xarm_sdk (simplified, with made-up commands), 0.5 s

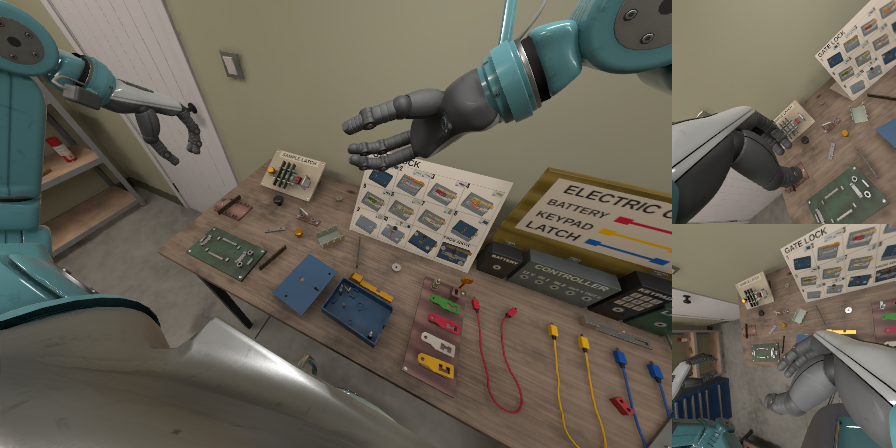R 350 129 481, -45 87 -20, 50 6 -87, 38, tips 15 20 125, 21 74 125, 4 73 125. L 330 490 380, 0 0 -100, -100 0 0, 30, tips 15 -24 124, 21 -69 125, 4 -69 125. Base. Camera 105 35 619, 59 30 -75, 45 -89 0
right.set_servo_cartesian([350.2, 129.1, 481.1, -102.9, -27.4, 33.4])
right.set_gripper_position(338)
right.move_thumb(14.9, 20.0, 124.5)
right.move_index(21.1, 73.5, 125.2)
right.move_middle(4.1, 73.0, 124.9)
left.set_servo_cartesian([329.8, 489.6, 379.8, 180.0, -0.1, -90.0])
left.set_gripper_position(268)
left.move_thumb(14.8, -23.9, 124.4)
left.move_index(21.1, -68.9, 125.4)
left.move_middle(4.2, -69.4, 124.9)
base.move(0.0, 0.0, 0.0)

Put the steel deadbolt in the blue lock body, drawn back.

right.set_servo_cartesian([447.3, 63.9, 548.3, -48.1, 36.7, 0.4])
right.set_gripper_position(340)
right.move_thumb(15.3, 19.8, 123.9)
right.move_index(21.1, 73.7, 125.3)
right.move_middle(4.2, 73.2, 125.0)
left.set_servo_cartesian([329.6, 489.4, 380.0, 180.0, 0.0, -90.0])
left.set_gripper_position(269)
left.move_thumb(14.9, -23.8, 123.9)
left.move_index(21.0, -69.1, 125.4)
left.move_middle(4.2, -69.5, 124.9)
